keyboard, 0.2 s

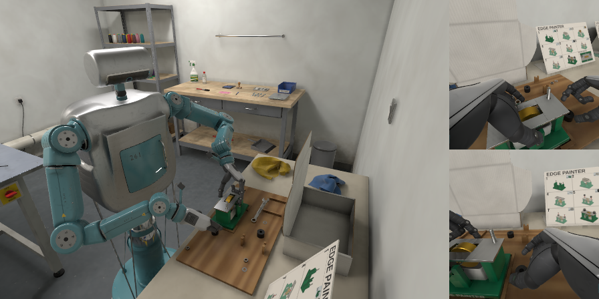R -50 662 701, 48 71 52, 74 0 -67, 29, tips 15 16 124, 15 77 126, 7 43 74. L 13 624 809, -27 82 -50, -88 0 47, 49, tips 15 -3 124, 15 -90 126, 6 -44 73. Base. Camera 721, -1 45 89, 100 2 0

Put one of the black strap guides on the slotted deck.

R> f1 L> d1 r10 s1 e1
